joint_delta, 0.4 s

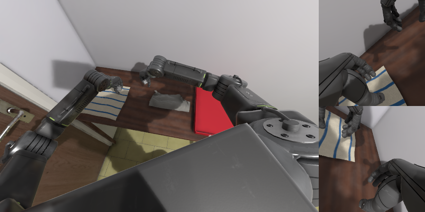R joints 51 35 -63 93 41 -60 31, 578 -109 103, 0 0 -100, 92 39 0, 35, tips 13 15 105, 18 63 105, 3 63 105, -10 64 102, -23 65 92. L joints 50 24 -61 88 37 -63 28, 584 44 102, 0 0 -100, -89 45 0, 35, tips 13 -16 104, 17 -63 105, 4 -63 106, -10 -63 102, -24 -65 92. Torso joints 777. Base. Camera 117 -23 631, 47 -17 -86, -34 -94 0

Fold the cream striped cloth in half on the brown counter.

R500501500501500501500499t500500500i500500500m500501499r500500500l500500500 L500500500500499499501501t500500500i500500500m500500500r500500500l500500501 B500497513
